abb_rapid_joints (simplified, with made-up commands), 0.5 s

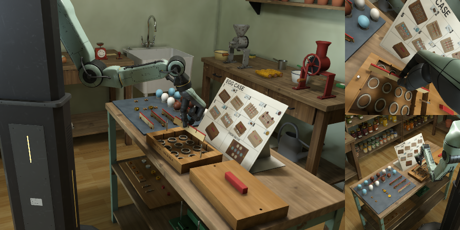R joints 91 20 85 5 -83 -27, 89 -569 116, -19 19 -96, 38 -89 -25, 0, tips 19 48 149, 22 66 150, 8 54 76, -14 52 68. Torso joints 834. Base. Camera -1223 -587 674, 93 6 -37, 8 -100 4
MoveAbsJ [91.4,19.8,85.2,5.2,-82.8,-26.9], v10, fine, tool0;
g_MoveTo 0.0;
Set_thumb [19.3,48.1,148.5];
Set_index [22.0,65.5,150.0];
Set_middle [8.0,53.7,75.9];
Set_ring [-14.1,51.8,67.8];
Set_torso [833.7];
Set_base [0.0,0.0,0.0];

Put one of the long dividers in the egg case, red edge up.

MoveAbsJ [92.6,20.3,78.6,5.3,-76.9,-28.8], v80, fine, tool0;
Set_thumb [20.5,61.6,143.5];
Set_index [23.9,52.5,145.0];
Set_middle [8.0,53.7,75.7];
Set_ring [-14.1,51.9,67.8];
Set_base [0.2,0.0,0.0];
